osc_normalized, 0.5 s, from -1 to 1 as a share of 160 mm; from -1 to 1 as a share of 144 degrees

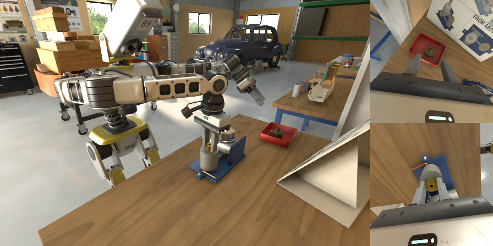R 513 3 980, 0 0 -100, -98 19 0, 27. L 527 363 1047, 68 20 -71, 29 -96 0, 50. Base. Camera 806 -445 1317, -60 67 -43, 74 67 0

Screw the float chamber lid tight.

[0.000, 0.000, 0.000, 0.000, 0.000, -0.003, 0.23, 0.000, 0.000, 0.000, 0.000, 0.000, 0.000, 0.09, 0.000, 0.000, 0.000]
